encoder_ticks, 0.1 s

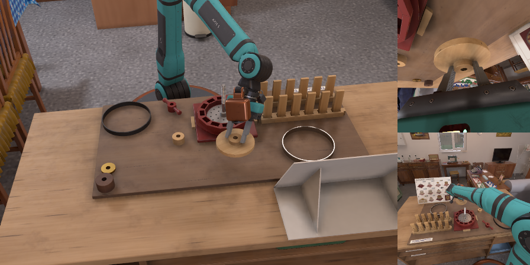R joints -32 2 107 -37 58 78, 689 254 113, 50 -29 -81, 50 87 0, 42. Camera 1721 183 1049, -75 -3 -66, 0 100 -4
1687,2075,3260,1628,2711,2936,42

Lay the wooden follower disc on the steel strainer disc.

1672,2032,3235,1646,2779,2912,33
